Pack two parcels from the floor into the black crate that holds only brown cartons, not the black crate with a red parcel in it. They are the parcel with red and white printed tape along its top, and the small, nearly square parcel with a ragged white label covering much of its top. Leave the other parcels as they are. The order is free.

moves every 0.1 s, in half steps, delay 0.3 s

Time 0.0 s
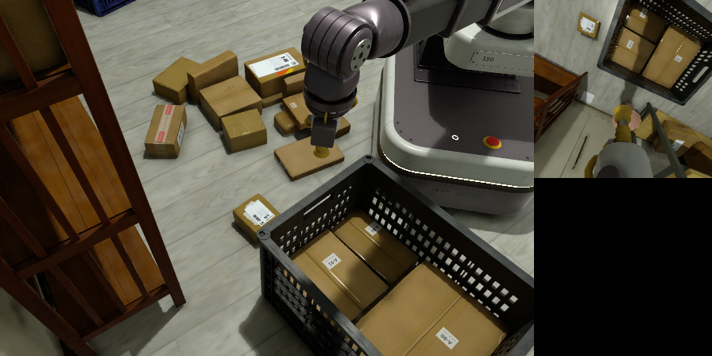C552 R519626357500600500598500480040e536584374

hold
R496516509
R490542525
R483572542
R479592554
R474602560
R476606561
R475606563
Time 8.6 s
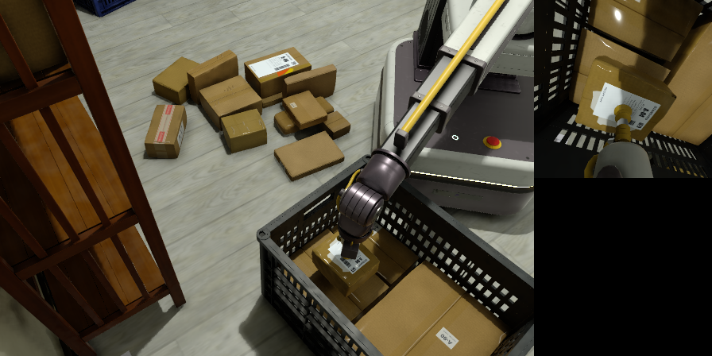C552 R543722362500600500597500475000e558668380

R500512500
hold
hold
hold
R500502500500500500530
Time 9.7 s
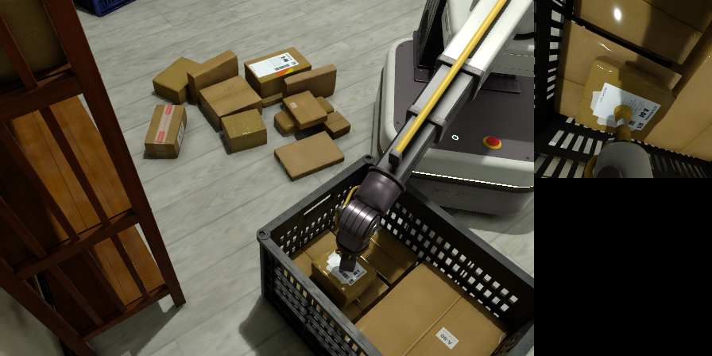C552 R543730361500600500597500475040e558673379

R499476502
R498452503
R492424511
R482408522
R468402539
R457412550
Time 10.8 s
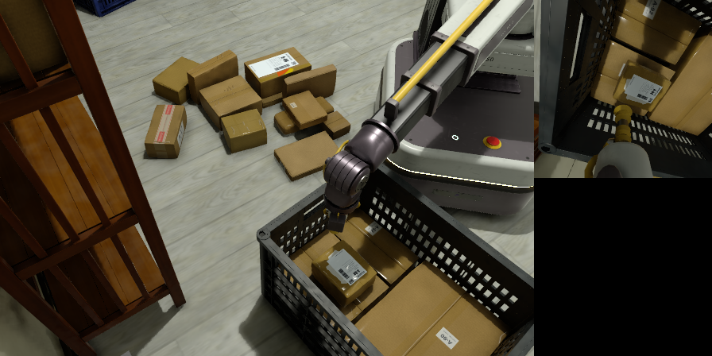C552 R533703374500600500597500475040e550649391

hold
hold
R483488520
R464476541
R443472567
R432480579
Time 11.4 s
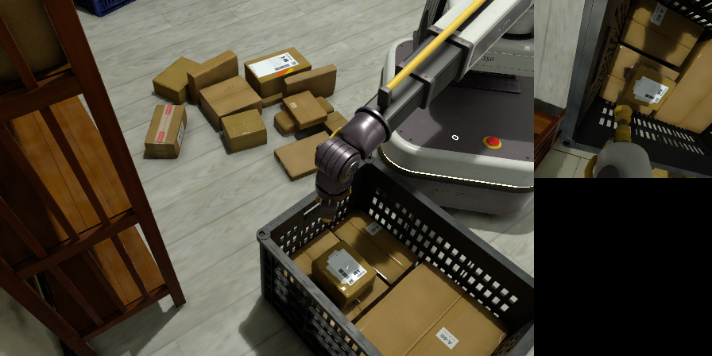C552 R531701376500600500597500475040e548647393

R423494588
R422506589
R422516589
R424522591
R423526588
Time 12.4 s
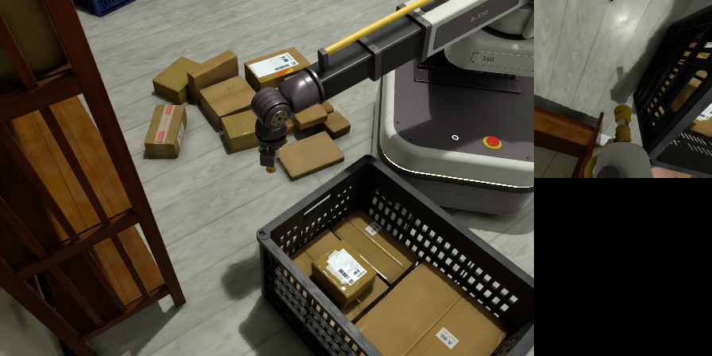C552 R497702415500600500597500475040e517650427

R424530586
R424530586
R423530588
R426532587
R426530587
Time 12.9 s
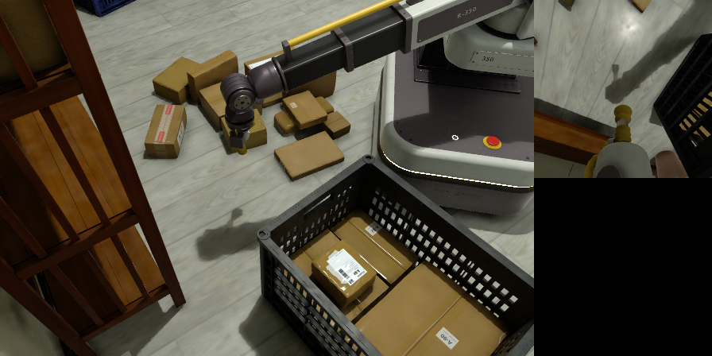C552 R479710436500600500597500475040e500657445

R426530587
R424530586
R424532586
R425532589
R426532587
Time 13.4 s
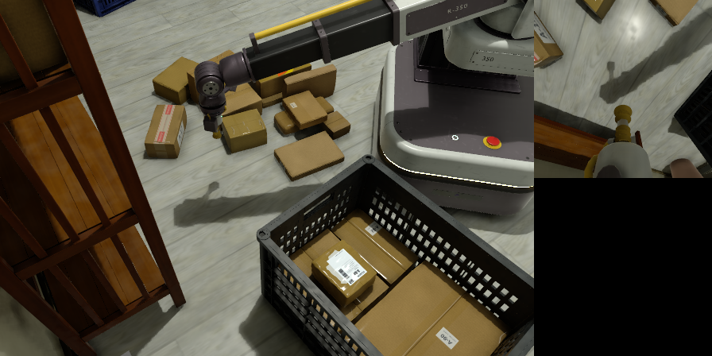C552 R461717458500600500597500475040e483664464

R426530587
R423530588
R423530588
R424532586
R426532587
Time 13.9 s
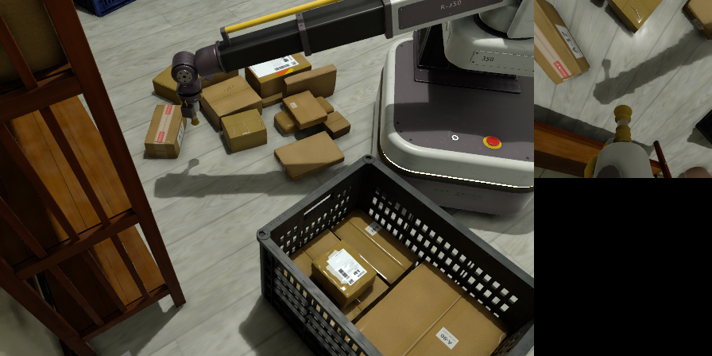C552 R443725479500600500597500475040e465671482

R425532589
R424534586
R427540586
R435552574
R446562562
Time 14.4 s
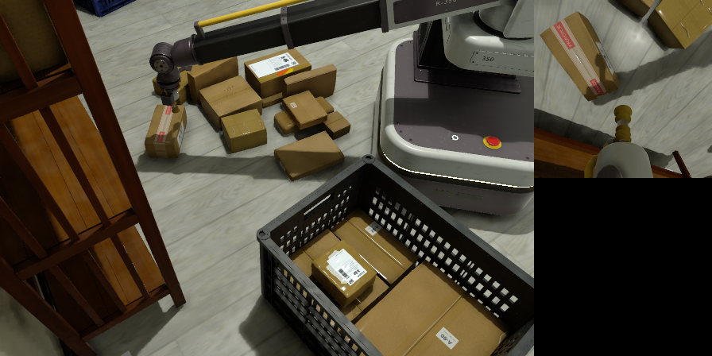C552 R424733501500600500597500475040e446679501

R464564541
R481558523
R495536507
hold
R500500500
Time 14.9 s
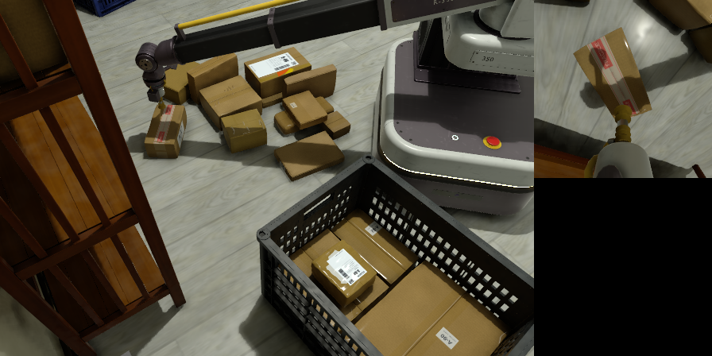C552 R411746516500600500597500475040e434692513

hold
hold
R498528499500500500460
R498554499
R498566499
R500556500
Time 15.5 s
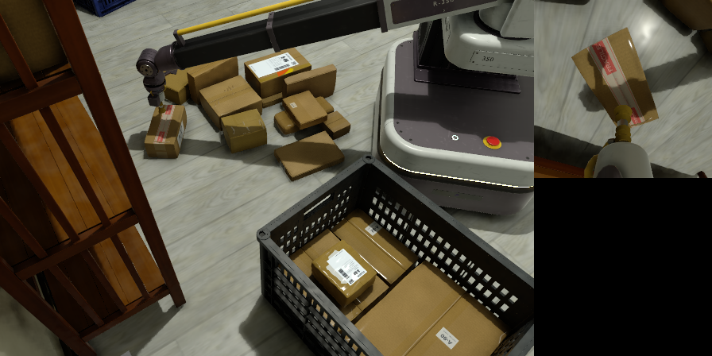C552 R411750516500600500597500475040e434695513

R500542500
R500526500
R500512500
hold
hold
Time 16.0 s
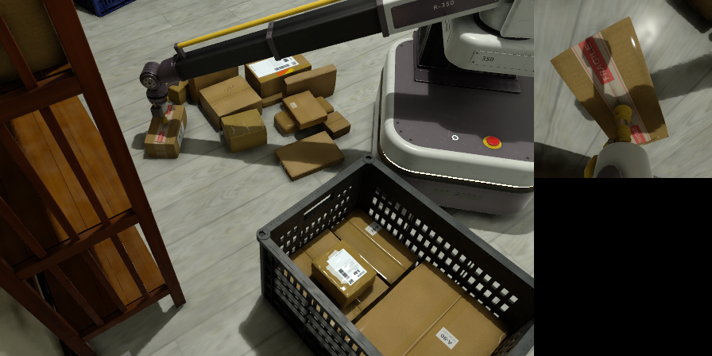C552 R411763516500600500597500475000e434706513

R500482500
R500460500
R501428498
R505408496
R512394486
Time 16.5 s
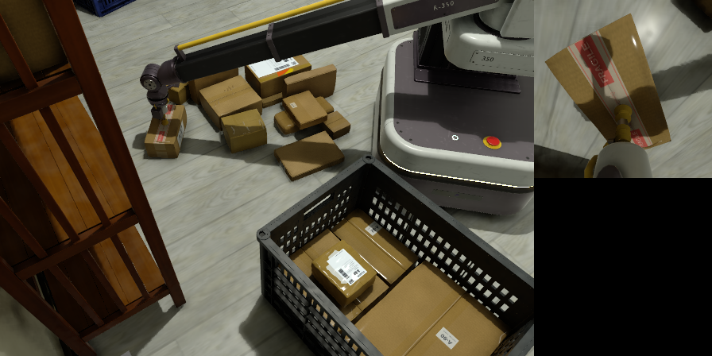C552 R411761516500600500597500475000e434704513

R523396475
R535404461500496500500
R547416450500494500500
R556430442500492500500
R561442435500492500500
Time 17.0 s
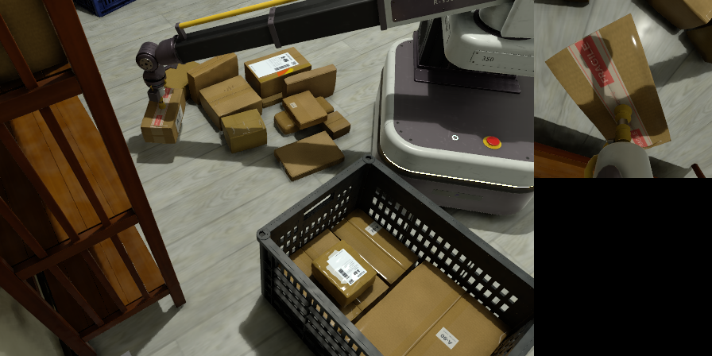C552 R415738512500600500597500476000e439682509

R558454438500492500500
R550464447500494500500
R530478468
R512490486
hold
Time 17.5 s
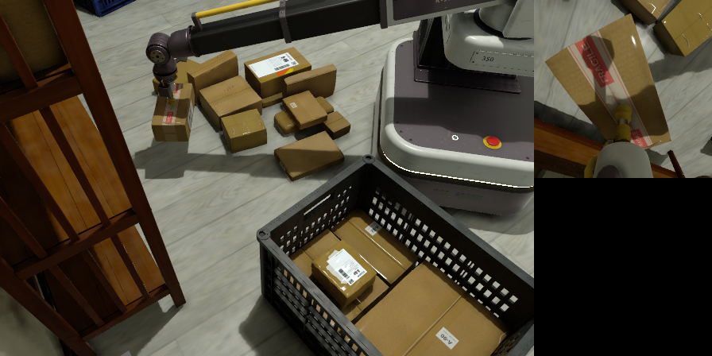C552 R428725497500600500598500482000e453670496

hold
hold
R522484476500496500500
R545468454500494500500
R567452430500490500500
R574448423500490500500
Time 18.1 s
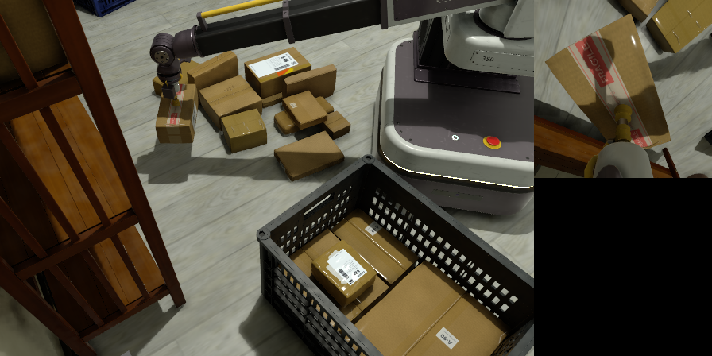C552 R430724496500600500598500483000e454669495

R579444416498490499500
R579446416498490499500
R577446415500490500500
R576446417500490500500
R578446418500490500500
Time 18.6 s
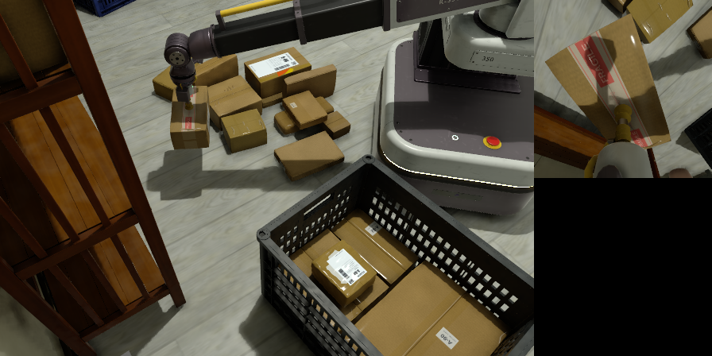C552 R446712478500600500600500490000e473658477

R578446418500488500500
R579446416500488500500
R579446416498490499500
R578448418498490499500
R576446417500490500500
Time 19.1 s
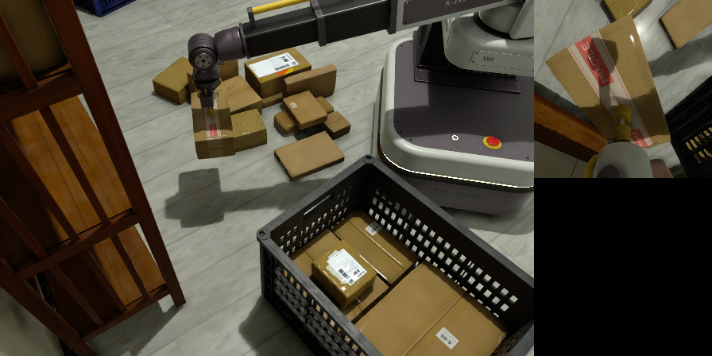C552 R465700458500600500600500500000e491646460

R576444417500490500500
R579446416500490500500
R579450416500490500500
R580456415500488500500
R580462415498490499500
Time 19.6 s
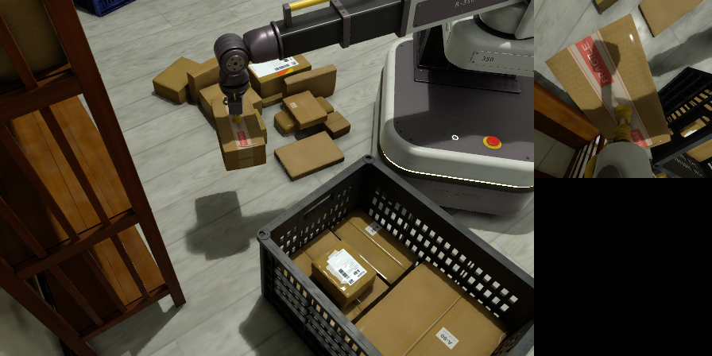C552 R484687437500600500600500508000e509635443

R583468414498490499500
R584478412498490499500
R585486408500488500500
R585492408500490500500
R585496408500490500500
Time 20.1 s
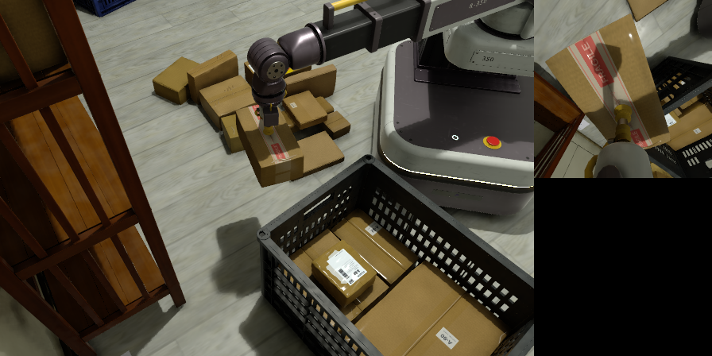C552 R504678416500600500599500517000e528628425

R586498409498490499500
R587498407498488499500
R583498410500490500500
R585500408500490500500
R585504408500490500500
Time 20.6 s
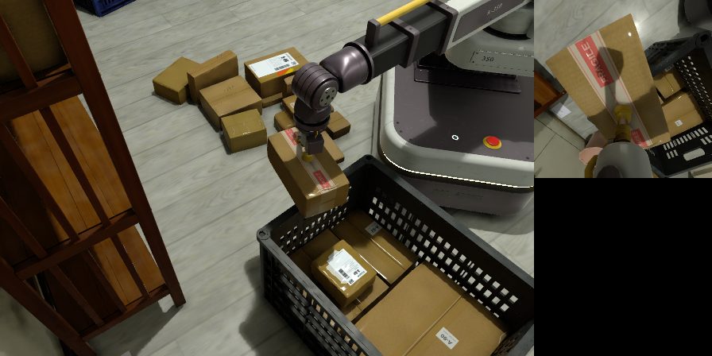C552 R525676394500600500597500526000e546627407

R583510410498488499500
R583520410498490499500
R582528411498490499500
R580538415500490500500
R579544416500488500500
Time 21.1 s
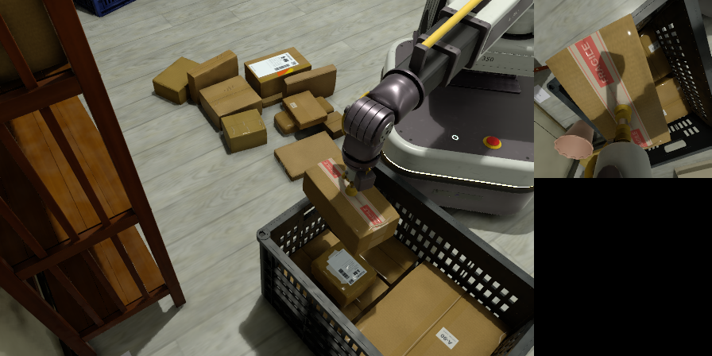C552 R545678371500600500594500534000e563629388

R578550418500488500500
R577554419498490499500
R577556419498490499500
R575558421500490500500
R571564423500492500500
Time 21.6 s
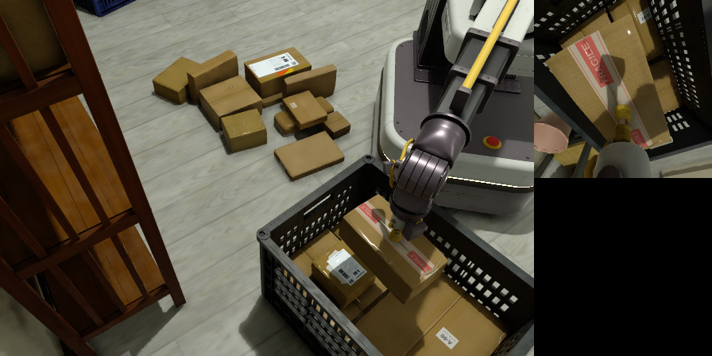C552 R564689351500600501590500543000e579638370

R564574430500494500500
R545590451
R525598476
R509592491
R502570497
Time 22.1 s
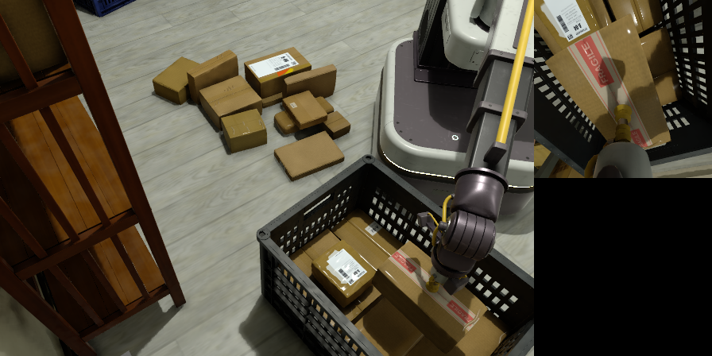C552 R582705332500600500587500549000e592654354

R500544500
R500526500
R500510500
hold
hold
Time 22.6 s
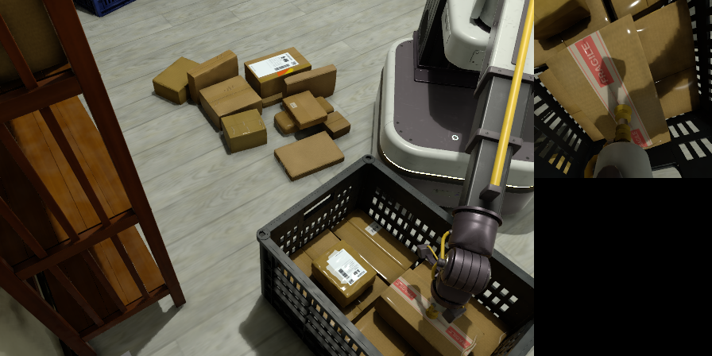C552 R583723330500600500587500549000e593667352

hold
R500502500500500500530
hold
hold
hold
hold
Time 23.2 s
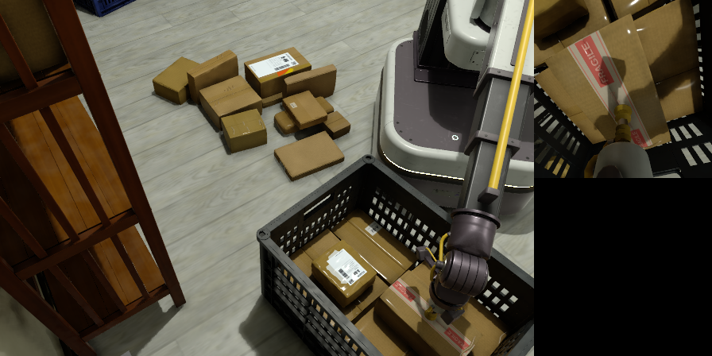C552 R583724330500600500587500549000e593668352

hold
R500496500
R500480500
R500460500
R500434500
R500416500
R500404500
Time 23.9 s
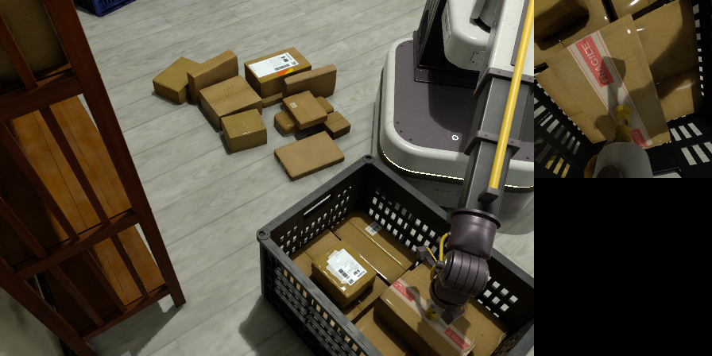C552 R583722330500600500587500549040e593665352

R500400500
R500406500
R500412500
R500428500
R500444500
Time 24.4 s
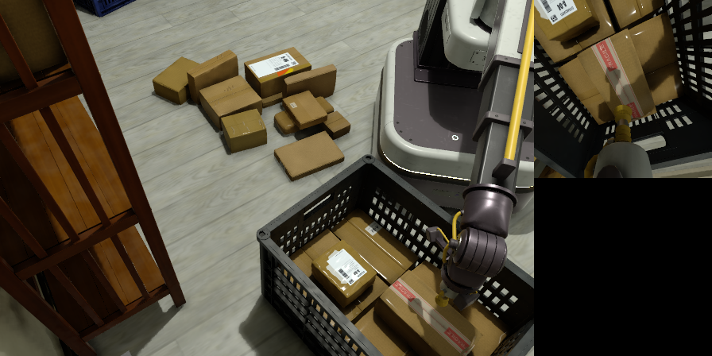C552 R583701330500600500587500549040e593646353

R500468500
hold
hold
hold
hold
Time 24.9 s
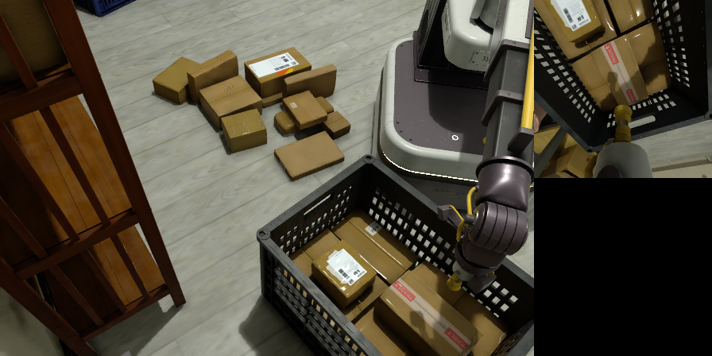C552 R583687330500600500587500549040e593636353

hold
hold
hold
hold
hold
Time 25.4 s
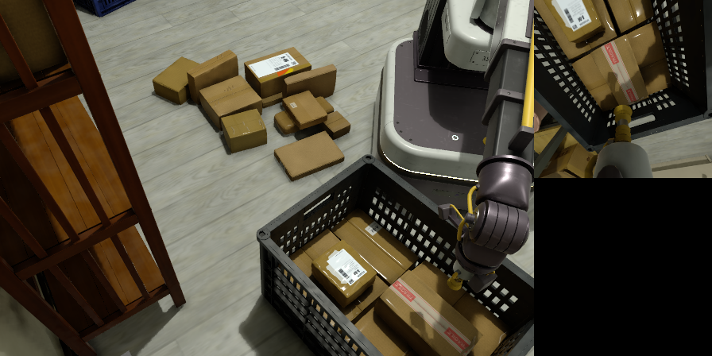C552 R583687330500600500587500549040e593636353

hold
hold
hold
hold
hold
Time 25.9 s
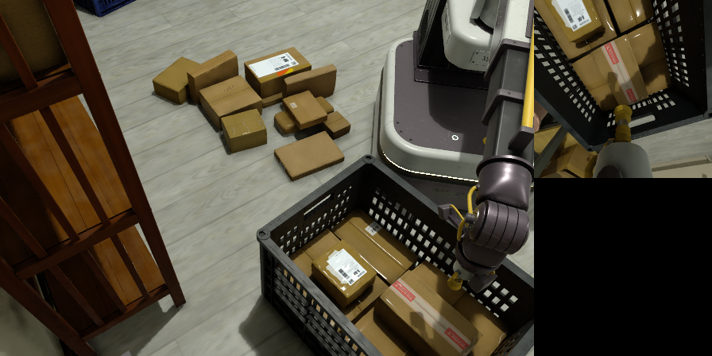C552 R583687330500600500587500549040e593636353

done
